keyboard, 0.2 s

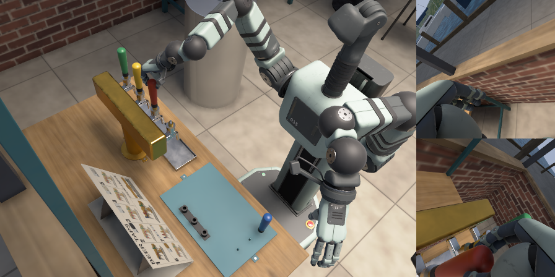R -134 859 834, 1 100 0, -85 1 52, 25, tips 12 19 104, 20 57 106, 5 56 104, -9 36 47. L 271 695 246, -1 100 -1, 8 1 100, 81, tips 13 10 103, 18 -89 104, 3 -89 105, -11 -90 102. Base. Camera 1237, 5 81 58, 100 -7 0

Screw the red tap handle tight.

R> r1 s1 e18 x14 thumb -2 -10 3 index 1 7 1 middle 0 3 1 ring 0 1 -1 L> s1
